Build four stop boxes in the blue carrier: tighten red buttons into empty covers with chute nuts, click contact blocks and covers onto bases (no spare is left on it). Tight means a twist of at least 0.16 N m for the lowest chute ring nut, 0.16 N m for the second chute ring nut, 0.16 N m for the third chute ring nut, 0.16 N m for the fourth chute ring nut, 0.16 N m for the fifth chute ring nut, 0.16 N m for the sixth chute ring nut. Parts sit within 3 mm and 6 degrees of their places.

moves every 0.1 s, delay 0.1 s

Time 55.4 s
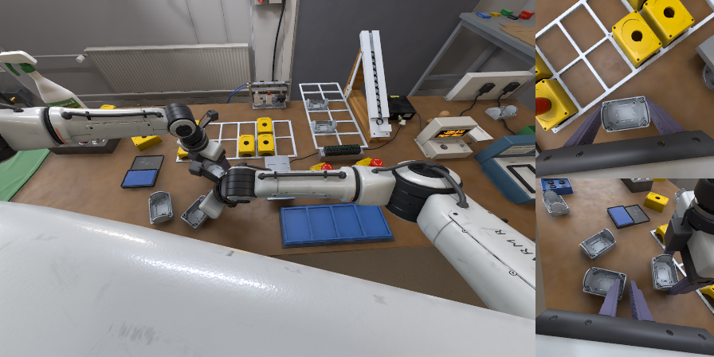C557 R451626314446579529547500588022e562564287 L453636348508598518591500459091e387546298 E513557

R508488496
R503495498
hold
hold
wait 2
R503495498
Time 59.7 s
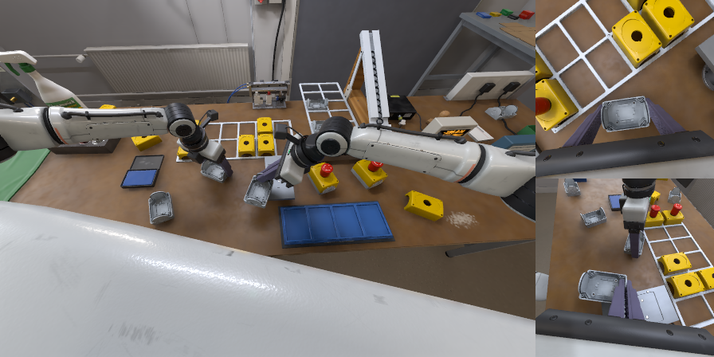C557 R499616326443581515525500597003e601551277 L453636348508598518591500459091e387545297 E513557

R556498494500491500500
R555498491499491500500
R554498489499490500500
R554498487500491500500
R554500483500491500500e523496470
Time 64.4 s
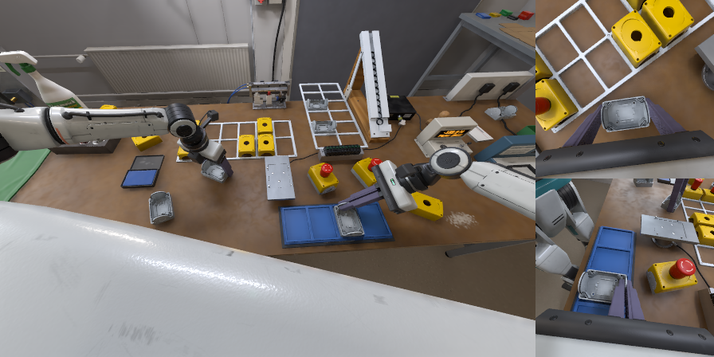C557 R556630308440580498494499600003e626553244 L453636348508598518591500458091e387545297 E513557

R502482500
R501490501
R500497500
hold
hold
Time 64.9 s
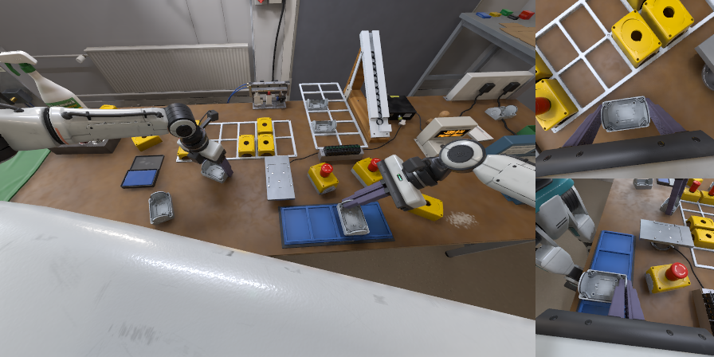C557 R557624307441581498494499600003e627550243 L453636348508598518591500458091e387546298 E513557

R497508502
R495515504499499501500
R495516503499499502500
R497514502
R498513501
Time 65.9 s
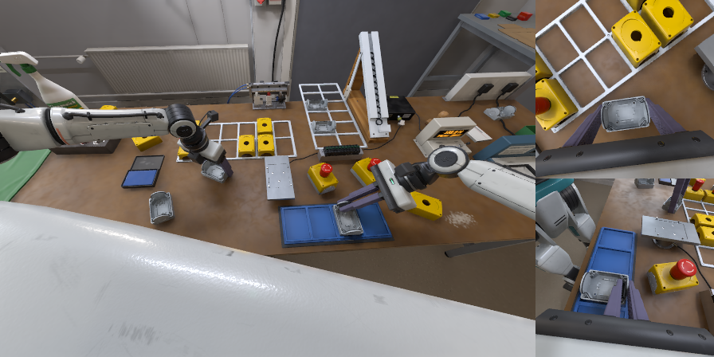C557 R556630309439579496493500600012e625554246 L453636348508598518591500459091e387546298 E513557

hold
R497514503
hold
hold
R497514503500500499488
L499504501
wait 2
L499504501
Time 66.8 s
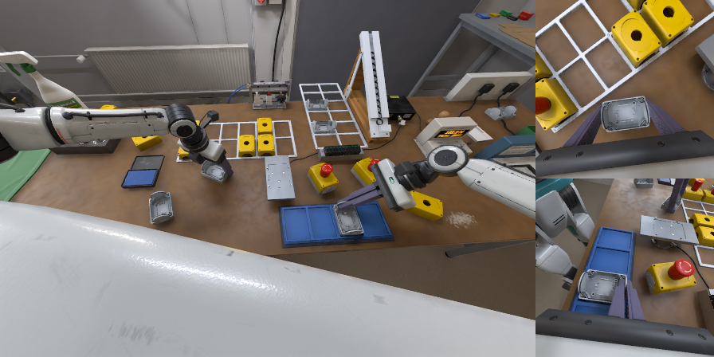C557 R556630310439579496493499600003e625554247 L453636348508598518591500459091e387546298 E513557

hold
hold
R498505499500500499500
R498496499
R499488499
R499482500501501500500
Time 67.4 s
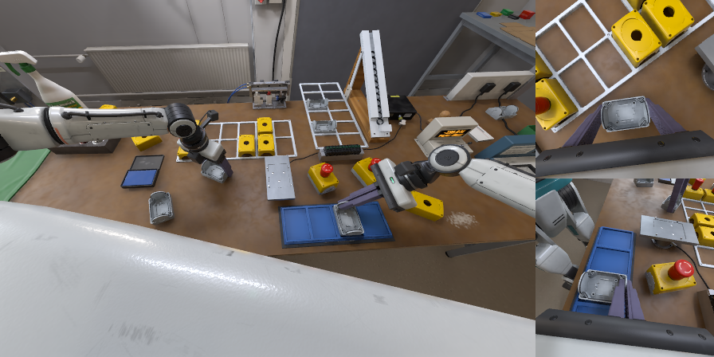C557 R555627309440580497493499600003e626552245 L453636348508598518591500459091e387545298 E513557

R500489500
hold
hold
hold
hold
hold
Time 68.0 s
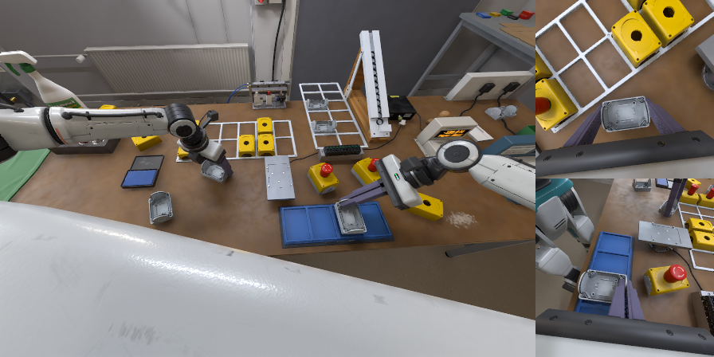C557 R556625309440580498494498600003e627551244 L453636348508598518591500459091e387546298 E513557

hold
hold
R500501500
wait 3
R500510499499499501500
R499519498e497506504
R498520498e497505504
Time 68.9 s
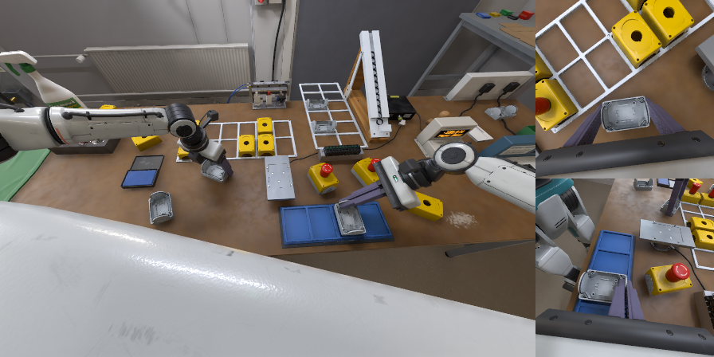C557 R556629308439579497493499600003e626553245 L453636348508598518591500459091e387546298 E513557

R499516500500500500511
R498513499
hold
hold
hold
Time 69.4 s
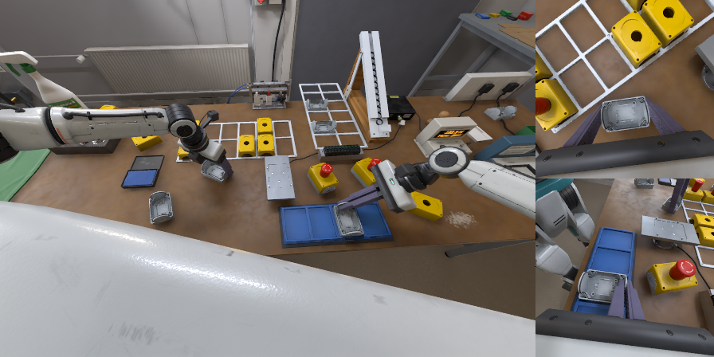C557 R556630308438579496493499600012e626553246 L453636348508598519591500458091e387546298 E513557

hold
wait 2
R498513502499501499487
hold
hold
R498513499
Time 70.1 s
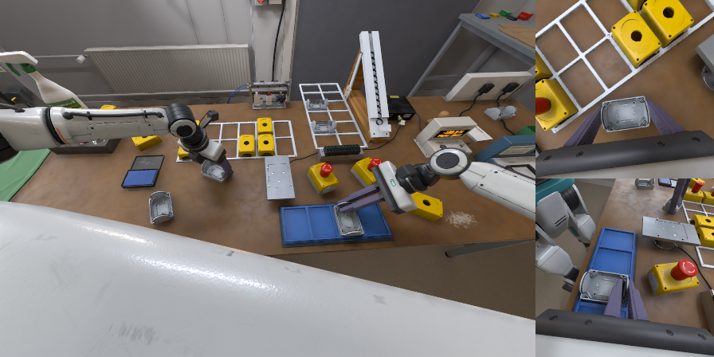C557 R556630309438578497493499600004e626553246 L453636348508598518591500458091e387546298 E513557

hold
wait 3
R499507499499500499511 L499502500500500500510
R500503500 L499501500
R500502500 L499500500
hold
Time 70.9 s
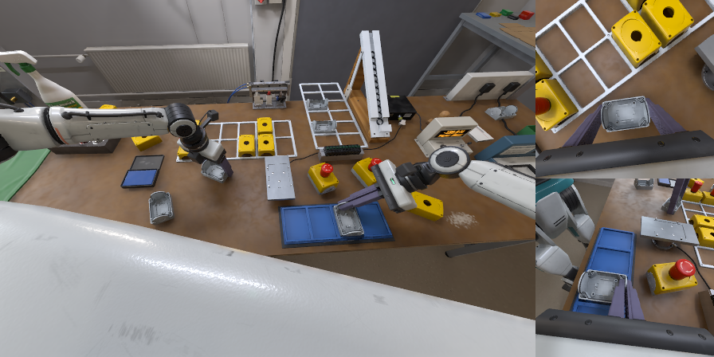C557 R556630308438578495493500600012e626553245 L453636348508598518591500458091e387545297 E513557

R501502502 L499498498
R502501502 L499495495
R506495502 L499493494
R512487501 L498494494500500500480
R513483500 L499497496
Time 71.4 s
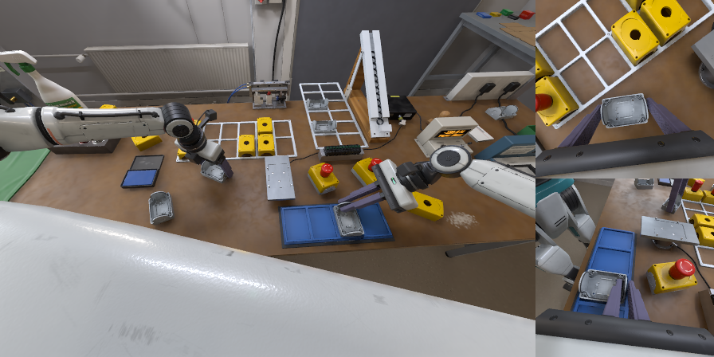C557 R558628308439579496493500600014e626552244 L452633345508598518591500458101e385544295 E513557

R511485500
R507491501
hold
hold
hold
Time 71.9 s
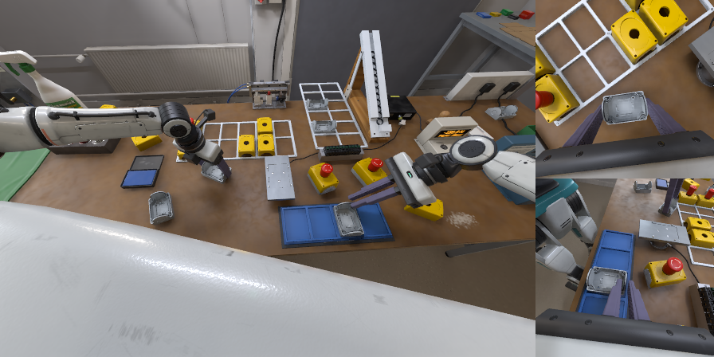C557 R562623308439579496493500600014e627550243 L452633345508598518591500458091e385544295 E513557

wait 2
L500489500
L500478500
L503475499499501500500
L508477497499503500500
L522480493500508500500
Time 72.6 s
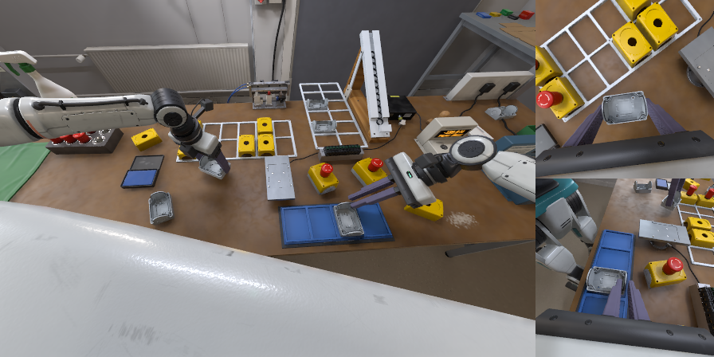C557 R562623308439579496493500600014e627550243 L454623344509598518590500456091e384541295 E513557

L537483488500512501500e519495518
L547488484499515501500e528496524
L552491481499517501500e532497525
L552494478499518500500
L552496477499518500500
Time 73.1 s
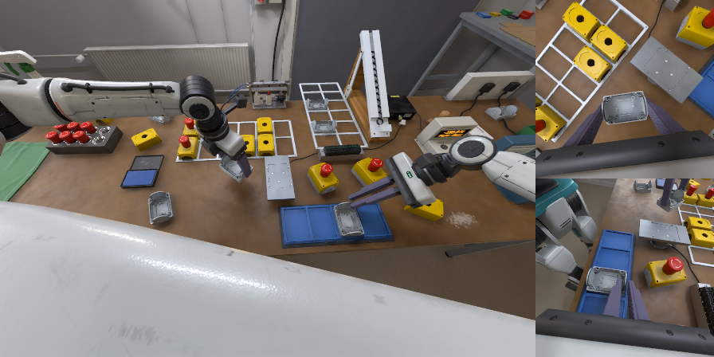C557 R562623308439579496493500600014e627550243 L479616335512598514573500432091e399539307 E513557

L552497475499517500500
L551497474499517499500
L550496473500517499500
L549496471500517499500e543499512
L548496470500517499500e544499509
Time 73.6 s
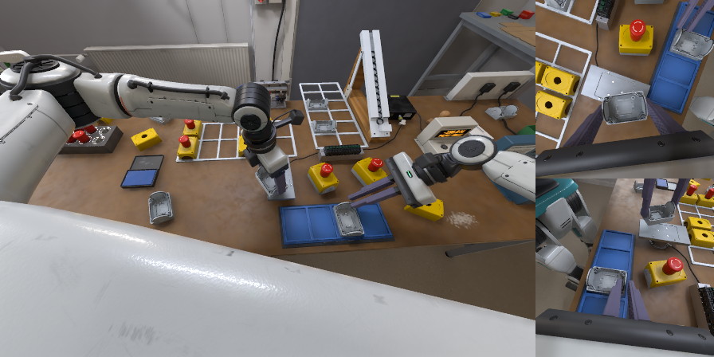C557 R562623308439579496493500600014e627550243 L507614320516598508547500412091e422541316 E513557

L548497469500517498500e544500506
L547498467500517498500
L545499466501517498500
L543503466501516498500
L538509468501515498500
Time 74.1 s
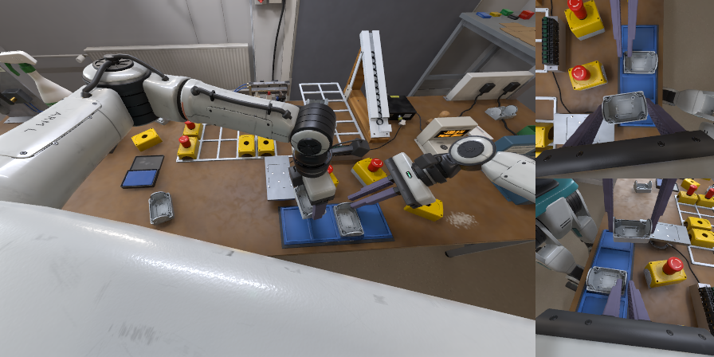C557 R562623308439579496493500600014e627550243 L533614302519598503516500401091e447543318 E513557

L525517479500510499500
L512521490500504499500
L503515497
hold
hold
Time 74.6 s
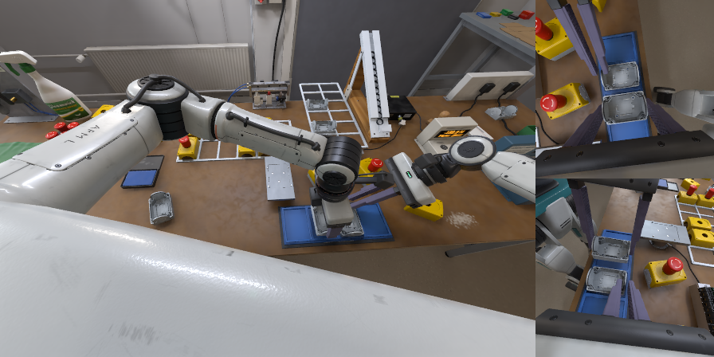C557 R562623308439579496493500600014e627550243 L540621296521598502507500400091e455547316 E513557

R500500500 L500500500
L500502499
L498510496
L497517493500500501500
L497519494e503506498
L499516497500500500511
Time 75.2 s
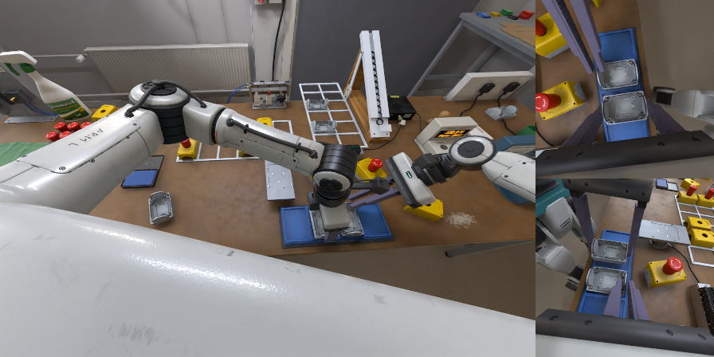C557 R562623308439579496493500600014e627550243 L540627294520598502507500400091e455550315 E513557

L500508499
L499506500
L501503501500500500500
hold
hold
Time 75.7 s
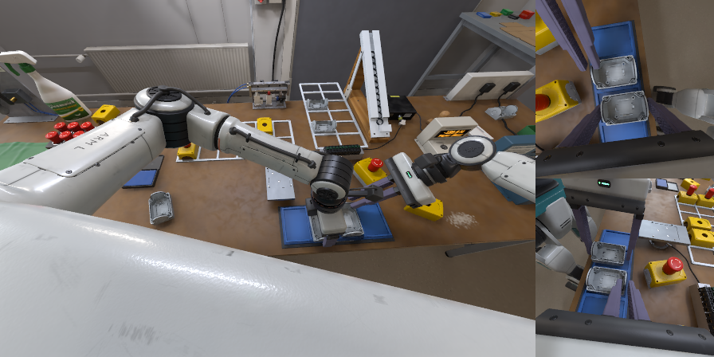C557 R562623308439579496493500600014e627550243 L539630294520598501507500400102e455551315 E513557

hold
L499499500500500500479
hold
L500500500
hold
hold
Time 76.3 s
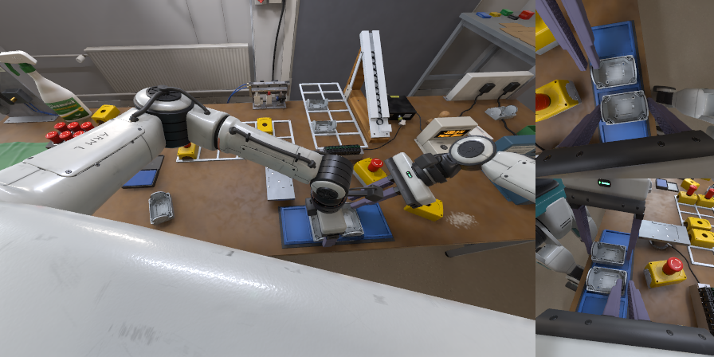C557 R562623308439579496493500600014e627550243 L539630293520598501507500400091e455551315 E513557

hold
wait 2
L500499501500486500500
L500498502500471500500
L501497502500465500500
L500497501500463500500
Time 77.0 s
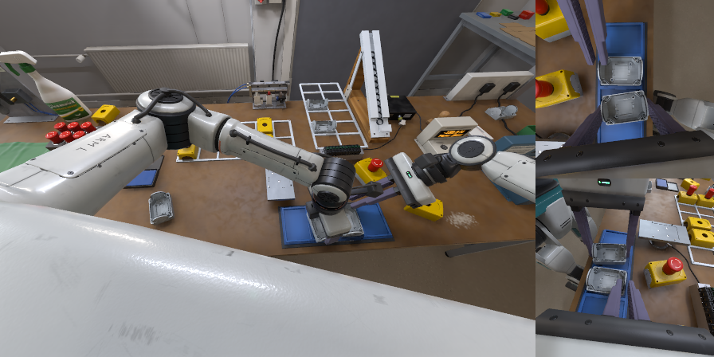C557 R562623308439579496493500600014e627550243 L539629294519598507535500406091e457553314 E513557

L500497501500462500500e511504496
L500497502500462500500
L500497502500462500500
L500497501500462499500
L501497500500462499500
